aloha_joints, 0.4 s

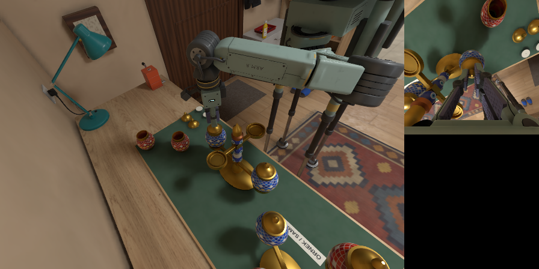R joints -52 108 73 110 67 99 -30, 655 -51 215, 0 0 -100, -54 -84 0, 12. Torso joints 612. Base. Camera 926 312 664, -34 -57 -75, -76 63 -14
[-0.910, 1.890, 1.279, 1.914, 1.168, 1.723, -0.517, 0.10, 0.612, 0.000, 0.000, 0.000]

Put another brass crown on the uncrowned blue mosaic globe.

[-0.911, 1.889, 1.279, 1.914, 1.168, 1.723, -0.517, 0.42, 0.612, 0.000, 0.000, 0.000]
